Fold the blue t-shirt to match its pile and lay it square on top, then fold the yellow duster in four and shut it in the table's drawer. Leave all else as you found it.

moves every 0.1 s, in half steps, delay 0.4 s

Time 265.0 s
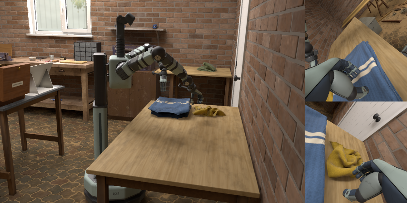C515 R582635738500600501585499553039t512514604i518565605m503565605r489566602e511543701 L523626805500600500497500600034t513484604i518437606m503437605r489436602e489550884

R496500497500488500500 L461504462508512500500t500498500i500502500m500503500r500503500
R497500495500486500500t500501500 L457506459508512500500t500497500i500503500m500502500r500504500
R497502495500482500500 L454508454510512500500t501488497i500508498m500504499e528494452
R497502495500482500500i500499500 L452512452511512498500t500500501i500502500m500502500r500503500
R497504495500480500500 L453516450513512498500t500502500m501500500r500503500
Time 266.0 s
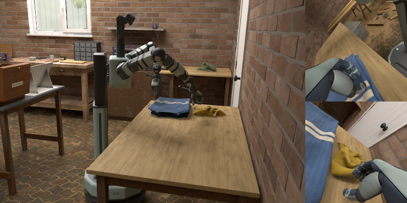C515 R582636736500600500572500570037t512514604i518564605m503564605r490565602e511545699 L505630787502599513515487598019t513476604i518445605m503442605r489444602e499544864

R491512496500468500500 L462528446521504496500t500497500i500504500m500504500
R490516498500470500500 L467530451519502496500t500496500i500503500m500504500r500503500
R489518502500474500500 L475532459513502496500t500496500m500504500
R489520502500478500500 L485534471509502498500t501492498i500505499m500501500
R491524504500482500500 L492538480507500497500t499500500i500501500e504532456
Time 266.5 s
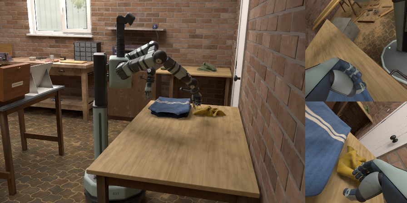C515 R581639735500600500551500586036t512515604i518564605m503564605r490564602e513549700 L494635772506596529520471593013t513474604i518449605m503447605r489449602e503541837

R491526504500486500500 L494540487t500498500i500501500m500501500e512544472
R491526504500488500500 L496538491t501491497i499504498m500503499e517548487
R493524503500492500500 L497532495500500500500t500501500i500499500m500499500e516548493
R493512503 L498518498t499503501m500500501e511530498
R496502501 Lm500500501e502510498
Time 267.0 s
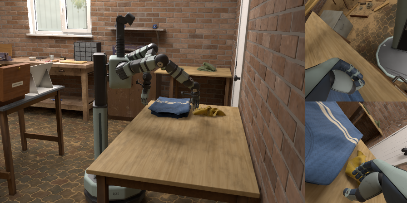C515 R579644734500600500529500596036t512515604i518564605m503564605r490564602e517555701 L488644762509591541520458589002t513467603i518454605m503451605r489452602e502546816

Lt500502501
hold
hold
R495498503 L502498502
R493498503 L506498501
